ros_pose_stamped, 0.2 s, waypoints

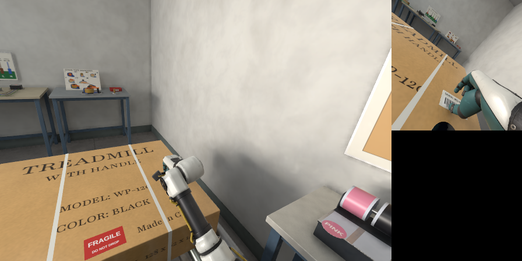R 652 -423 66, 40 -10 -91, 88 -22 41, 17, tips 13 23 125, 15 66 126, 6 44 74, -10 40 66, -21 39 60. Base. Head -42 16. Camera 128 -67 526, 67 -64 -37, -66 -74 8
pose: {position: {x: 0.6523, y: -0.4229, z: 0.0657}, orientation: {x: 0.770, y: 0.602, z: 0.130, w: 0.166}}
gripper: {position: 0.0169}
thumb: {thumb_x: 0.0133, thumb_y: 0.0228, thumb_z: 0.1249}
index: {index_x: 0.0154, index_y: 0.0656, index_z: 0.1256}
middle: {middle_x: 0.0064, middle_y: 0.0437, middle_z: 0.0741}
ring: {ring_x: -0.0095, ring_y: 0.0402, ring_z: 0.0658}
little: {little_x: -0.0214, little_y: 0.0390, little_z: 0.0598}
base: {forward: 0.0000, left: 0.0000, turn_left: 0.000}
head: {pan: -0.734, tilt: 0.280}

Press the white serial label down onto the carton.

pose: {position: {x: 0.6562, y: -0.4176, z: 0.0554}, orientation: {x: 0.771, y: 0.602, z: 0.128, w: 0.162}}
gripper: {position: 0.0200}
thumb: {thumb_x: 0.0145, thumb_y: 0.0191, thumb_z: 0.1261}
index: {index_x: 0.0154, index_y: 0.0652, index_z: 0.1255}
middle: {middle_x: 0.0063, middle_y: 0.0436, middle_z: 0.0735}
ring: {ring_x: -0.0096, ring_y: 0.0402, ring_z: 0.0659}
little: {little_x: -0.0212, little_y: 0.0390, little_z: 0.0598}
head: {pan: -0.736, tilt: 0.280}
